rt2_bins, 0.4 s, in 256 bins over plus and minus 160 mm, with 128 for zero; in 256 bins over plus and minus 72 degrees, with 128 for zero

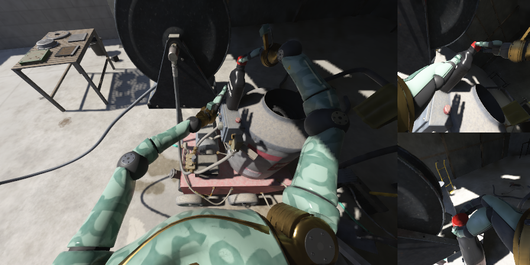R 618 -332 1075, 63 55 -55, 61 -79 -9, 33, tips 13 17 104, 17 63 105, 3 63 105. L 476 -259 987, -13 -99 -6, -99 13 8, 25, tips 47 -87 62, 22 -121 81, 3 -129 86. Head -14 54. Camera 130 -23 1340, 56 -14 -82, -25 -97 0

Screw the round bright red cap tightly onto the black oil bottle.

0 127 128 120 123 123 128 196 128 128 128 128 128 128 128 128 128 128 128 128 128 128 128 176 128 128 128 128 128 128 128 128 128 128 128
